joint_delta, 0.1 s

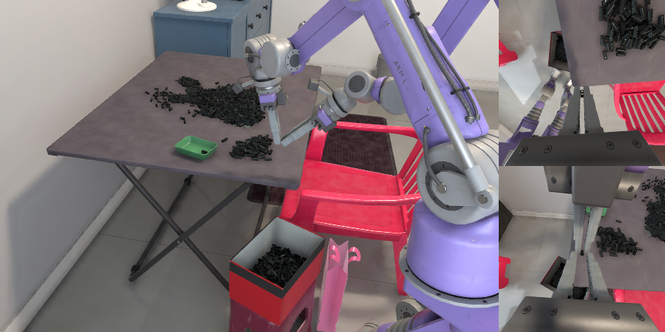R joints -17 35 153 27 44 140, 486 74 774, 50 51 -70, 70 -72 -2, 19. L joints -5 42 122 9 92 -131, 505 92 773, -18 -14 -97, 70 -72 -3, 6. Torso joints 286. Camera -298 734 1328, 70 -48 -53, -55 -83 3

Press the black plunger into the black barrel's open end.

R498499498492500504481 L500500500500500500515
